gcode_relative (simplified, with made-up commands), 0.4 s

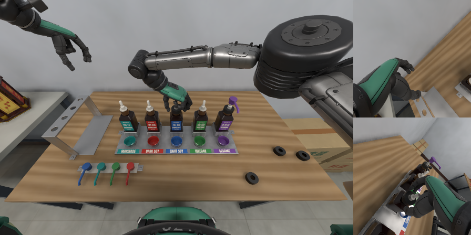R 495 0 178, -1 0 -100, 13 -99 0, 52, tips 15 13 124, 24 80 126, 6 80 126, -10 39 64, -21 39 58. L 582 366 332, 0 0 -100, -98 21 0, 60, tips 15 -9 125, 24 -84 126, 6 -84 125, -10 -40 66, -22 -39 60. Base. Head 0 41. Camera 128 0 517, 68 0 -74, 0 -100 0

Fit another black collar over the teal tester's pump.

T1 G91 G1 X0.2 Y0.1 Z15.5 A0.0 B0.0 C0.0 S52.0
T1 M100 (ring) 0.1 1.4 1.6
T2 G91 G1 X0.0 Y0.0 Z0.0 A0.0 B0.0 C0.0 S59.9
